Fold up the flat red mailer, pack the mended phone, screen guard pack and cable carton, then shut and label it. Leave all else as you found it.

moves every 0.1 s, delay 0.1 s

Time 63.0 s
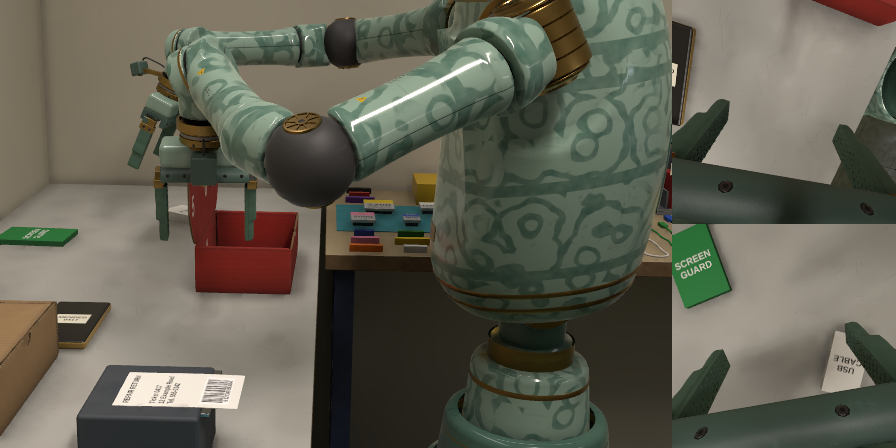C515 R416585681460591507518500598109e508531703 L462585554498599514599500510098e499546486

B523500527
B522500525
B521499523
B518499521
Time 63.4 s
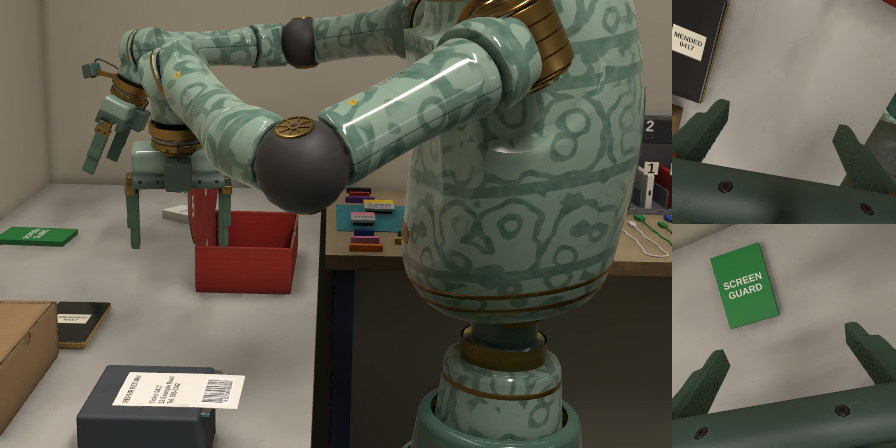C515 R398585668460592504510500600109e488531697 L455585545497599514598500518098e497546480

B515500518
B512500514
B509500510
B505500506
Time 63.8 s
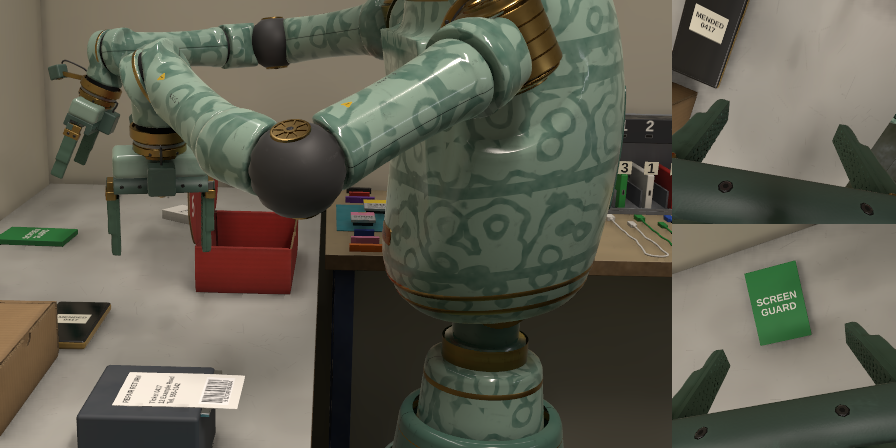C515 R388585658460592502505500600109e475531692 L451585539497599514597500523098e496546476

hold
hold
hold
hold
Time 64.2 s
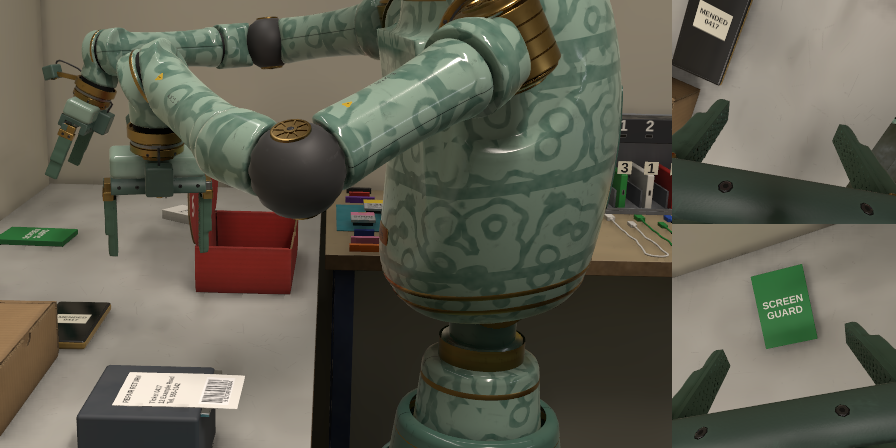C515 R387585657460591501504500600109e473531691 L450585538497599514597500524098e496546475

hold
R493516500 L485508503500503500500
R485533501 L470517507500506500500
R480542501 L463521508500507500500
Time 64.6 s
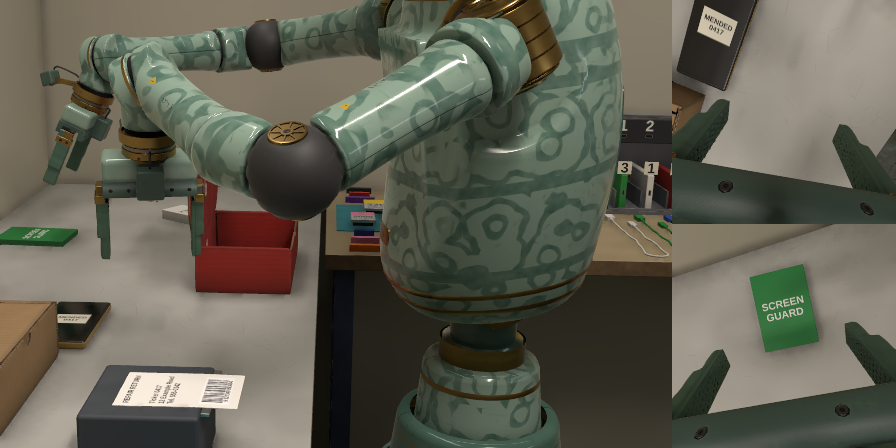C515 R385590657460592501504500600109e472533690 L446588539497599514598500521098e495547477

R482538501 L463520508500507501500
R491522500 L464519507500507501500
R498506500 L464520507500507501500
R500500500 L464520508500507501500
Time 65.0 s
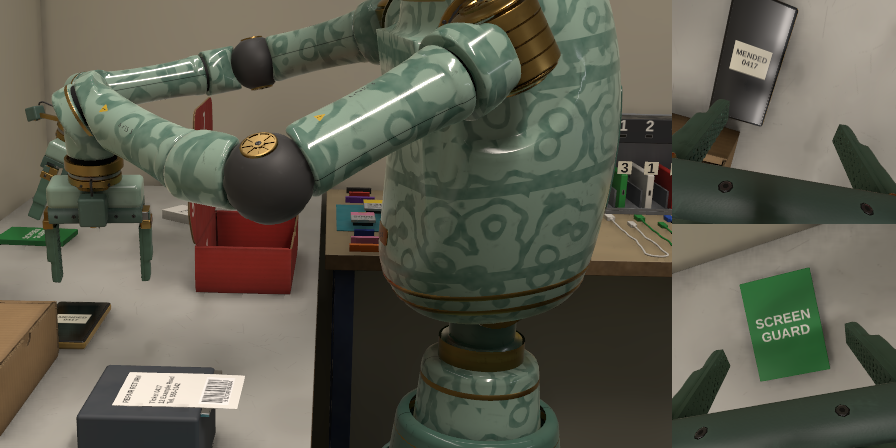C515 R379603658460592501504500600109e468540681 L430597542499599514600499510098e489551490

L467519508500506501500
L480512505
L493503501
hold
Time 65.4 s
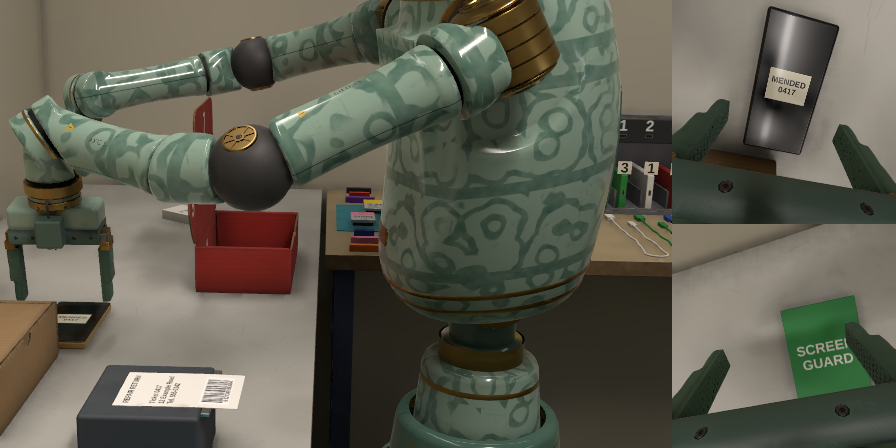C515 R379603658460592501504500600109e468540681 L419604544501599514600499503098e483551503

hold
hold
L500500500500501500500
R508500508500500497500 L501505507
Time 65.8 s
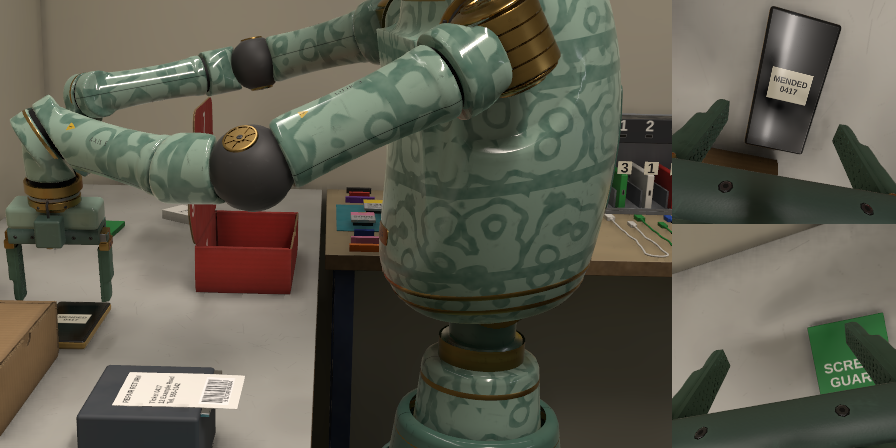C515 R379603658460592501504500600109e468540681 L418603544500599514600500503098e483552503

R520500522500501492500 L501515520
R529501532499501488500 L501523522
R533502535499501486500 L501525512
R526501526499500489500 L501520502
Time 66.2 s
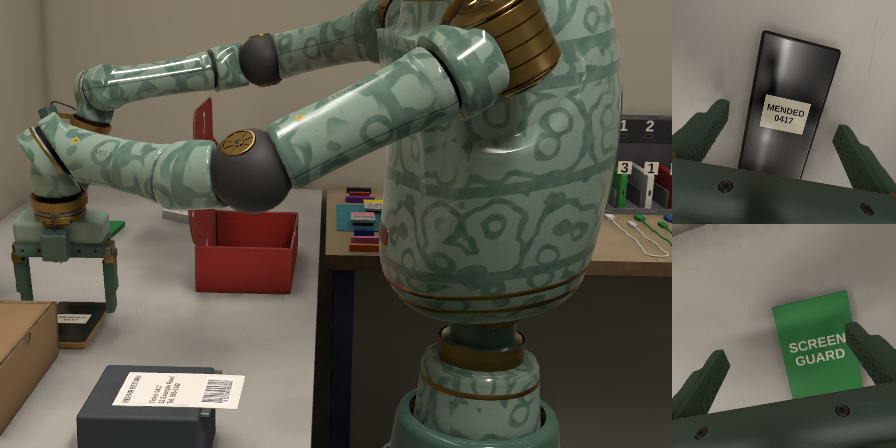C515 R388604668472596501505500600109e471539686 L418611551500599514600499502098e483553509

R513499511499500494500 L501509499
R504499503500500498500
L500500500
L500500500500500500482
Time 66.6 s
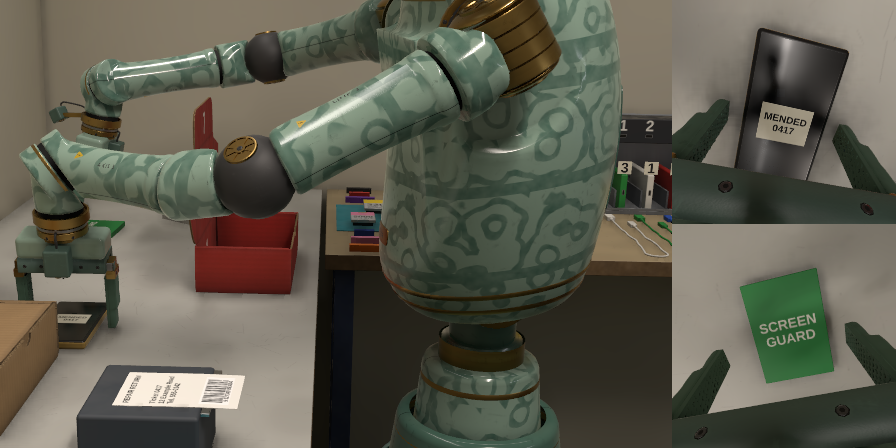C515 R393604673479598501505500600109e474538689 L418615551500599514600500502098e483555511

hold
hold
hold
L500500500500500501490
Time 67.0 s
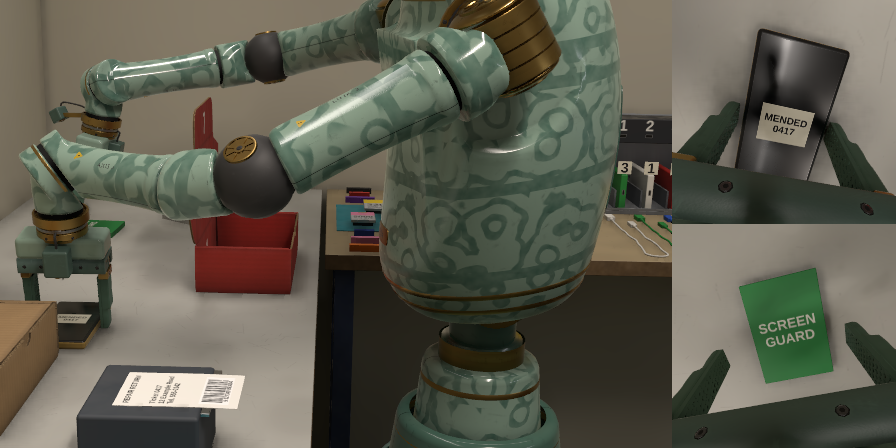C515 R393604673479598501505500600109e474538689 L418615551500599514600500502080e483555511

hold
L501500500
hold
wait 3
L500488500
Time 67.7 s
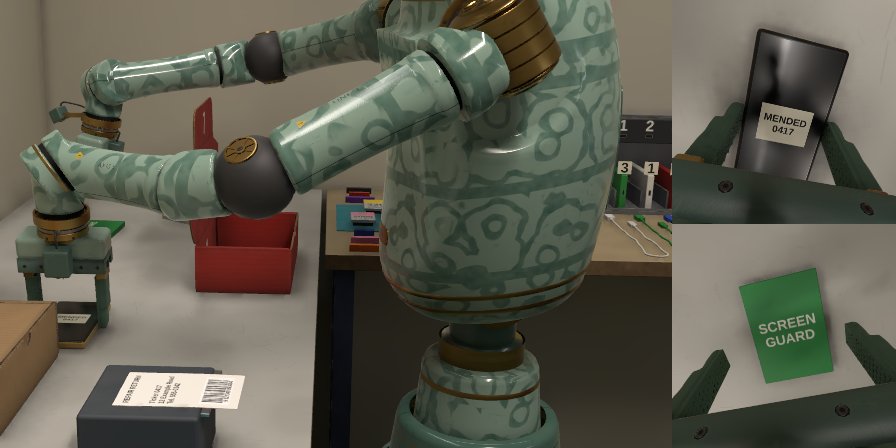C515 R393604673479598501505500600109e474538689 L418615551500599514600500502074e483556511

L500474500
L500460500
L501451500
L505450500
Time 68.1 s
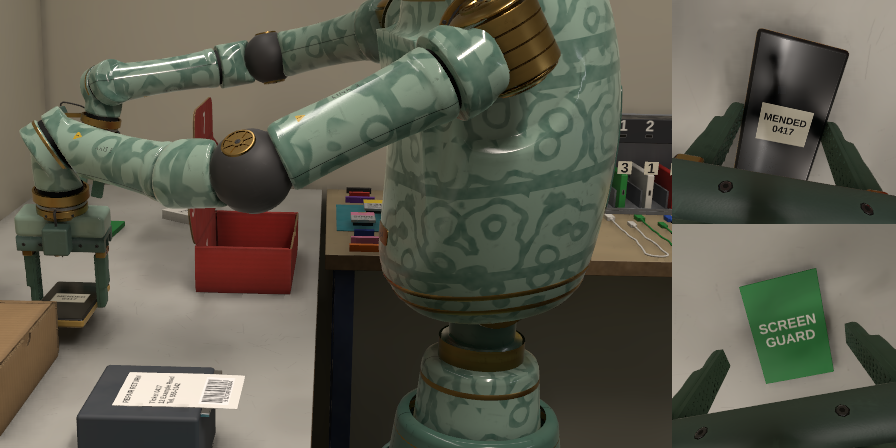C515 R393604673479598501505500600109e474538689 L418605551499599514600501502074e482552508

L510455500500501499500
L523467500
L536477500
L547486500
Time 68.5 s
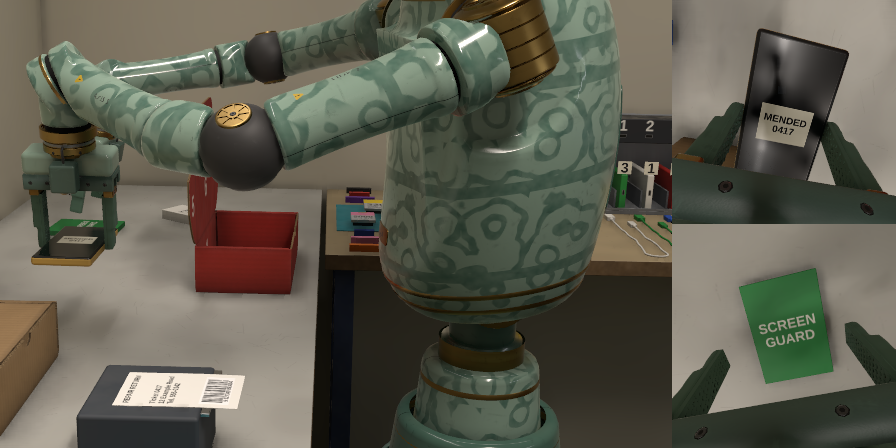C515 R393604673479598501505500600109e474538689 L423587551499599514600501501074e481546501

L552490500
L553493500
L553493500
L553492501e511497479
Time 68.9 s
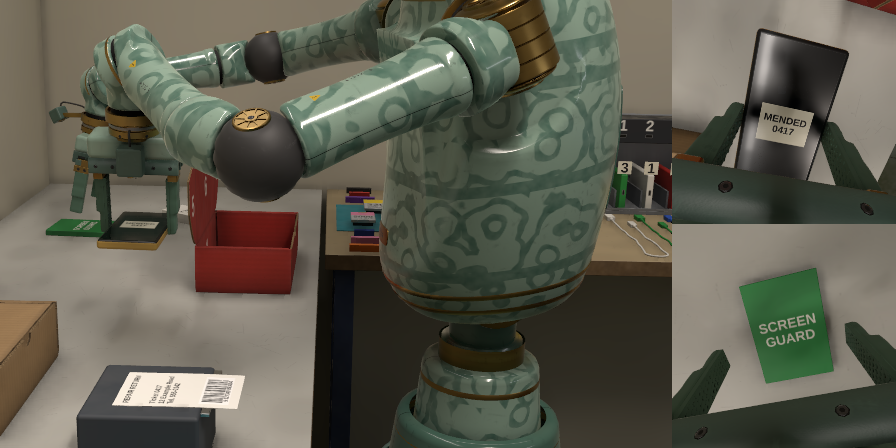C515 R393604673479598501505500600109e474538689 L444582552499599514600501502074e487545488

L552492501e510497483
L548494505e506496489
L542496511500501499500
L528501524
